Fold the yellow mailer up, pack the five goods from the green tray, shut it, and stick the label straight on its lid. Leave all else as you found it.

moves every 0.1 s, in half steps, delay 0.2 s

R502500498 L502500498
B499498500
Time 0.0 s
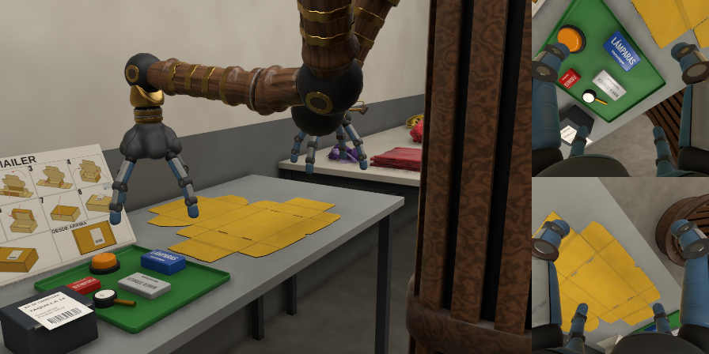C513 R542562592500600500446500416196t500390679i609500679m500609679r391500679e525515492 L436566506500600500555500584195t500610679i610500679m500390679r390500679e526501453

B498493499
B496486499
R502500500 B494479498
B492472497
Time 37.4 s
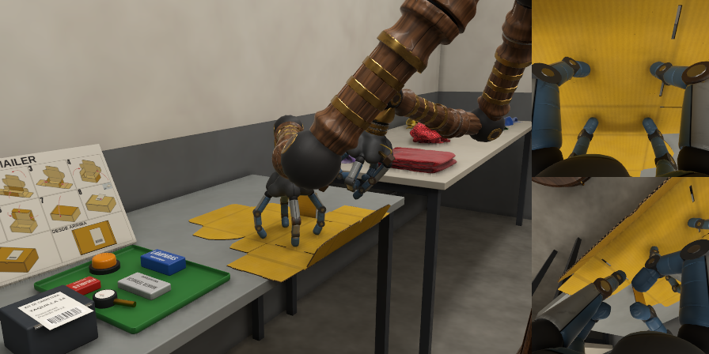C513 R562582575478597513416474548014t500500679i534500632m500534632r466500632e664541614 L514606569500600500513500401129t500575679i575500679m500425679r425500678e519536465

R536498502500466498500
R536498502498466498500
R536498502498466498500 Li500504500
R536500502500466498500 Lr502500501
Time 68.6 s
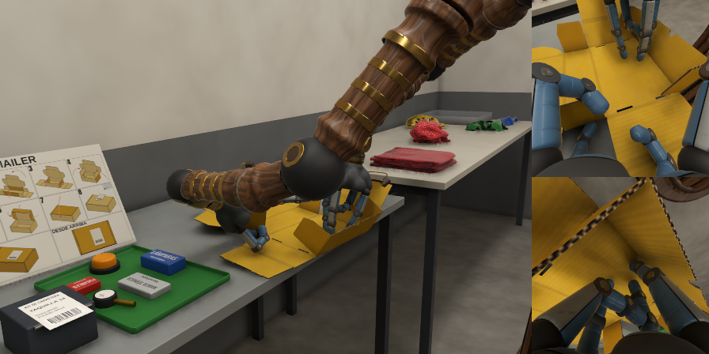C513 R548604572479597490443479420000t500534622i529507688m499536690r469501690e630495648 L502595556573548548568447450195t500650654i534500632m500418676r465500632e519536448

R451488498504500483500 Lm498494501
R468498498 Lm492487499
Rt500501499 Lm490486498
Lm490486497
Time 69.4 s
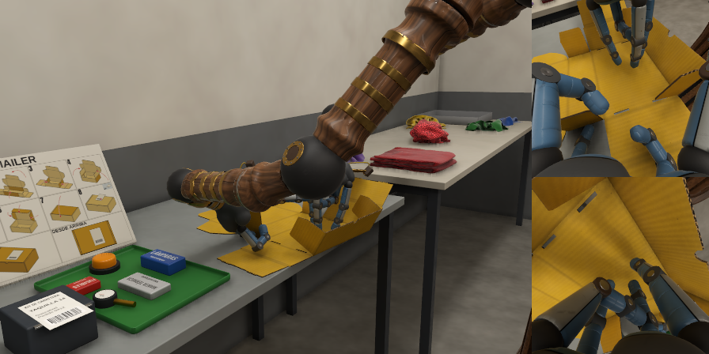C513 R539600572490599493441489420000t500534623i532505689m499536690r469503690e615490644 L502594557574548548567447448195t500650654i534500632m494405677r465500632e518536449

R474514499503502490500 L504498500m508503503
R477520497501502490500 Lm503502502
R492522497 Lm498500501
R500524500 L508496497502500504500m495499499
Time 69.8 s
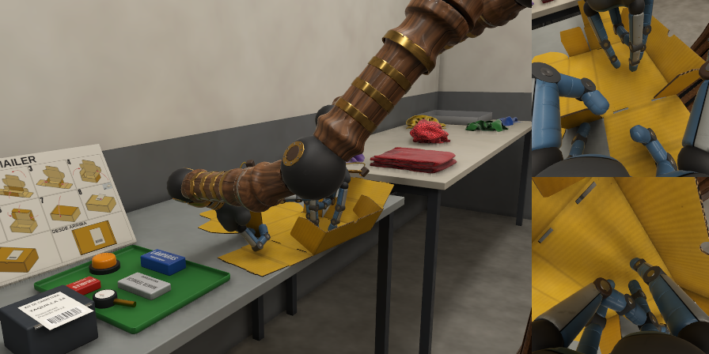C513 R535601572494600494440492421000t500534623i532505689m499536690r469503690e610490641 L502594557574548548568447448195t500650654i534500632m504404679r465500632e519536448

R502524502t500500501 L511488495507500507500
R506526499t500500499 L515486490507500511500
L516488486508502515500
L522492483508502517500
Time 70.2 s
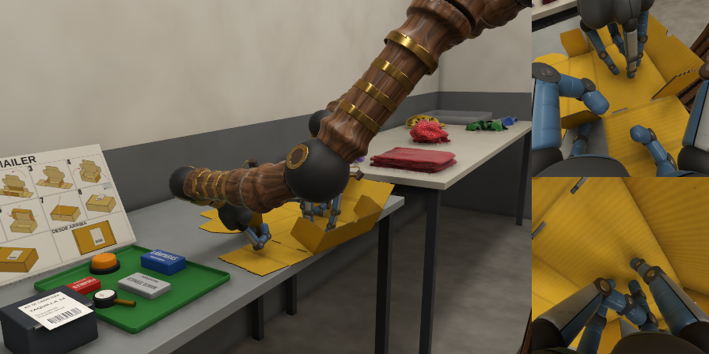C513 R534604572495600494439492421000t500534623i531505689m499536690r470503689e609492639 L503593556572549549569451447195t500650654i534500632m501403680r465500632e521537446

L528500481510502517500
L532506478510502521500
L534512478509504523500e556526463
Rt500501500 L532516480509504525500e555522467
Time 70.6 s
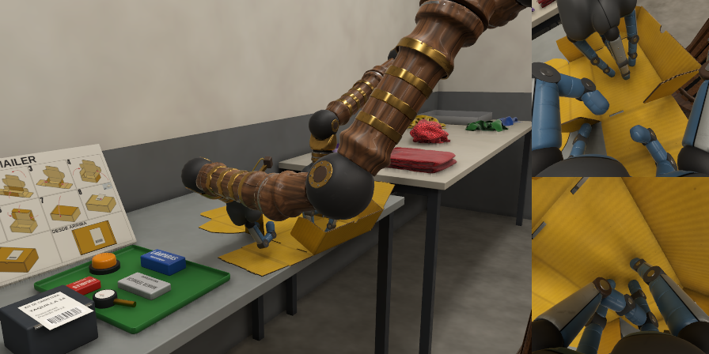C513 R534604572495600494439492421000t500534623i531505689m499536690r470503689e609492639 L508592552566555552574464444195t500650654i534500632m500403679r465500632e530542438

L526520485509504525500m501500499
L523520487507502523500
L519518492505502522500
L511516495508502517500m499500500
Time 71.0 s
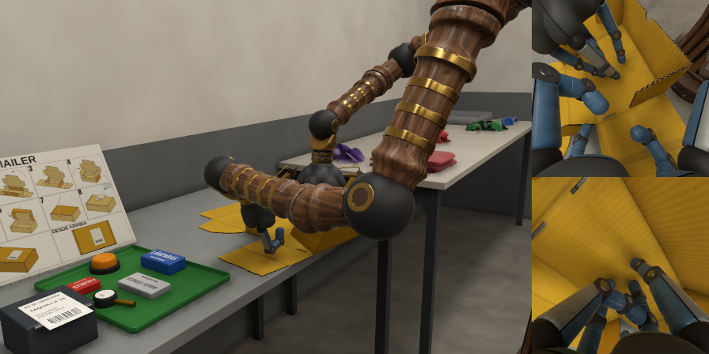C513 R534604572495600494439492421000t500534623i531505689m499536690r470503689e609492639 L514595548555563555579484440195t500650654i534500632m500403679r465500632e544548431

L505516495511502511500
L504512500514500500500
L504508500513500492500
L502504498513500490500
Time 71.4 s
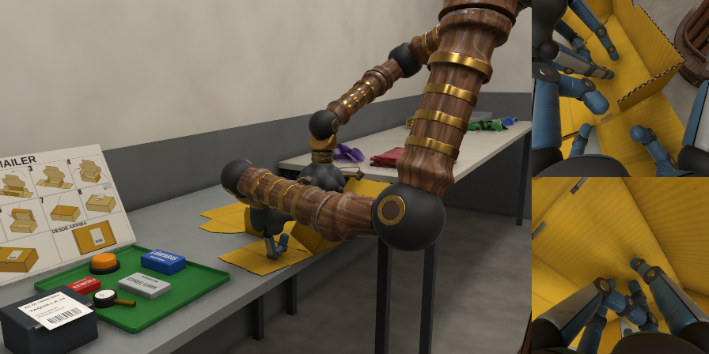C513 R534604572495600494439492421000t500534623i531505689m499536690r470503689e609492639 L516599547546565560579499439195t500650654i534500632m500403678r465500632e554551428

L502508502515500488500
L502512504513500488500t500500499
L504514504
Lt500501499
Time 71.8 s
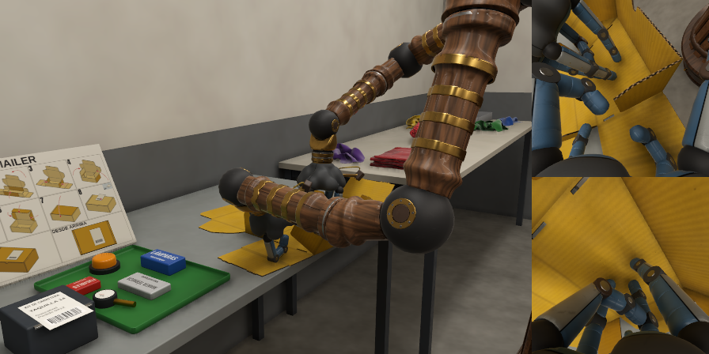C513 R534604572495600494439492421000t500534623i531505689m499536690r470503689e609492639 L516598546548559565580501440195t500650654i534500632m500403678r466500632e556552428

Lt500503498
L504512504
R504520500 L494492487511502489500t500499501
R504512500 L476462465t500498502
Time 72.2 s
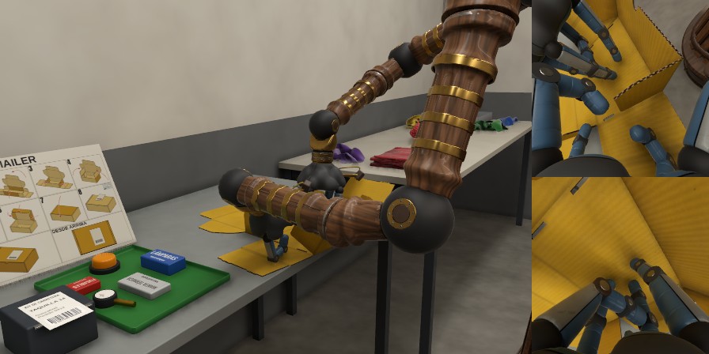C513 R534604572495600494439492421000t500534623i531505689m499536690r470503689e609492639 L516599546548559565580501440195t500651652i534500632m500403678r467500631e556552428

R504510500 L462436450t500499501
L462428448t500500499
Rt500500499 L463446460490504503500
L461470478472508515500t500501499e415456476
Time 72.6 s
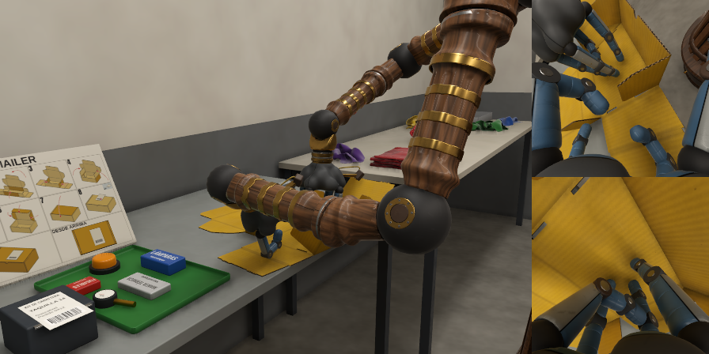C513 R534604572495600494439492421000t500534623i532506689m499536690r470504689e609492639 L511591540550556566580500439195t500650653i534500632m500403678r466500632e554551425

Rt500501500 L461482492462512521500t500503498e396446486
R504510500t500501499 L461486496460512523500e395442500
L464488498461510525500t500499501e401442512
L466494498461510525500t500498502e408442523
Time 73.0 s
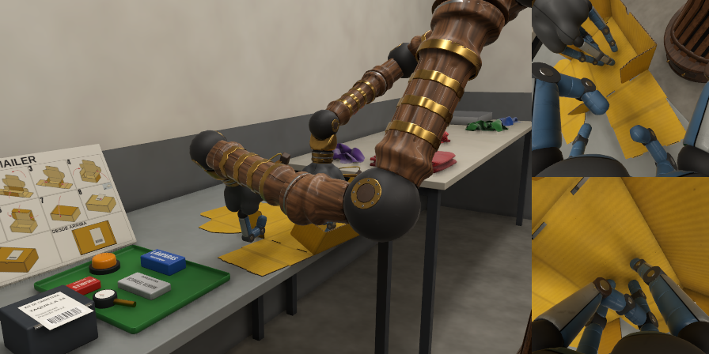C513 R534604572495600494439492421000t500534623i531506689m499536690r470503689e609492639 L502583534548571552576496435195t500651652i534500632m500403678r465500632e538542420

L470504499460510523500t500499501e416444536
L478514505460510523500t500500499
L489522507461512525500t500500499
L499526508461512525500t500501499
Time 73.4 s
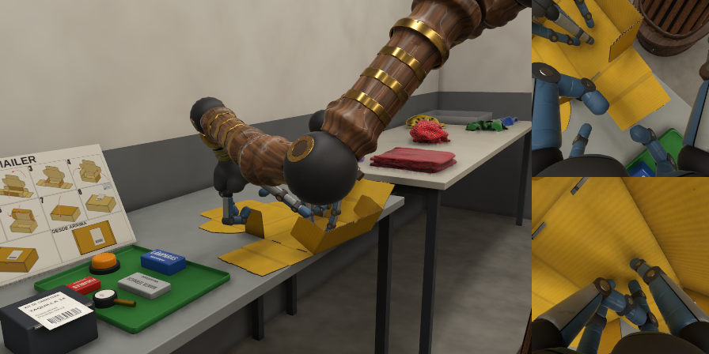C513 R534604572495600494439493421000t500534623i531505689m499536690r470503689e609492639 L494582532537590523572488432195t500650654i534500632m500403678r465500632e517529425

L505528509464510522500t500503498
L505528511472508519500
L507534507483504512500t500499500
L506536503t500498502e498500518
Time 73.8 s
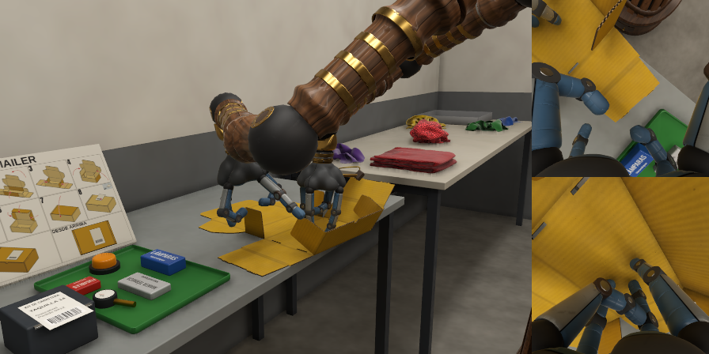C513 R534604572495600494439492421000t500534623i531506689m499536690r470503689e609492639 L492588533521597492569480430195t500651652i534500632m500403678r465500632e505521438

L506538503t500499500
L504538504500500500500t500501499
L504534502t500501499
L504528500
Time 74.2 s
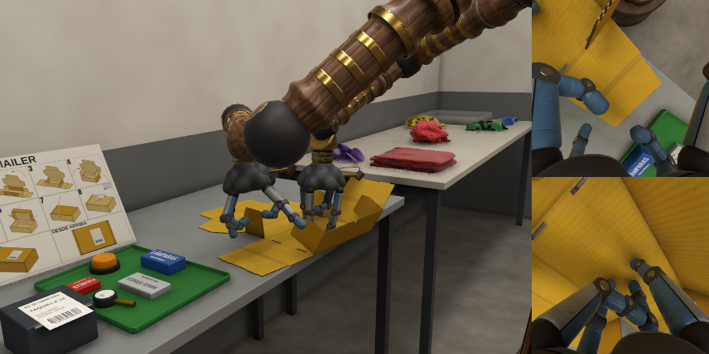C513 R534604572495600494439492421000t500534622i531505689m499536690r470503689e609492639 L492596534516597484569478431195t500650653i534500632m500403678r465500632e504521444

L506518497
L509506493
L511502491m501500501
L511502491
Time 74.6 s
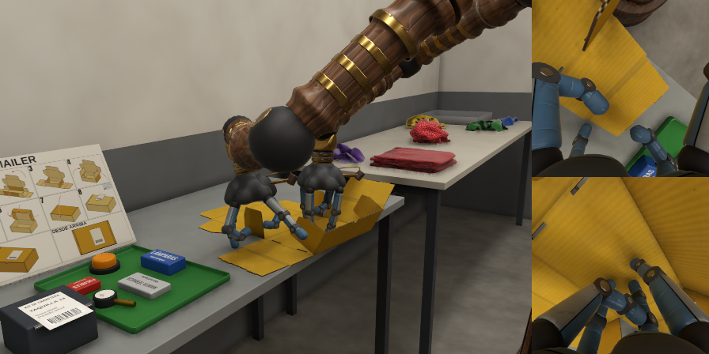C513 R534604572495600494439492421000t500534623i531506689m499536690r470503689e609492639 L493602534516597484569477431195t500651652i534500632m499403678r465500632e506523445

R506510497500498498500 L511500489500498500500
R508510497500494498500 L515500486500496500500m501503501
R509510495500492498500 L520502484498492500500m500504501
R513510492500490498500 L528502479498488498500m500506501
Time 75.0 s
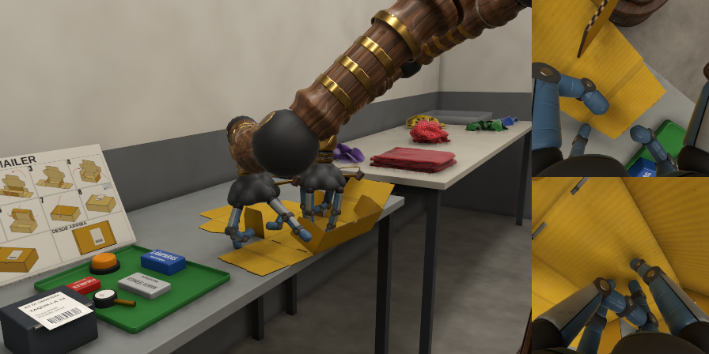C513 R534604572495600494440493421000t500534623i531506689m499536690r470503689e609492639 L495602532515598485569478431195t500651652i534500632m500401679r465500632e507524442

R515510490500486498500e494494499 L531502476500488498500m498508501e517514474
R515510490500486498500e492494499 L531502474500488498500m498509501e517512472
R511510493500488498500 L528502479498488498500m498510501
R509510495500492500500 L520502484498492498500
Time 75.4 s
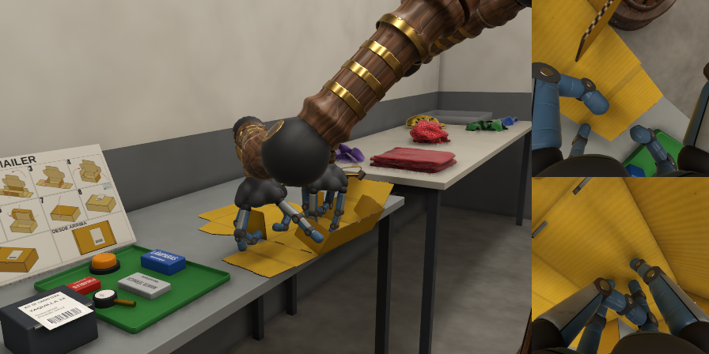C513 R536604571496600495446493416000t500534623i531505689m499536690r469503690e608491640 L501602528516598486574479437195t500651652i534500632m500402679r465500632e511527436

R508510497500496500500t500500501r498499501 L513502490498496498500m499506502
Lm501504502
Lm502502502
Lm503501502
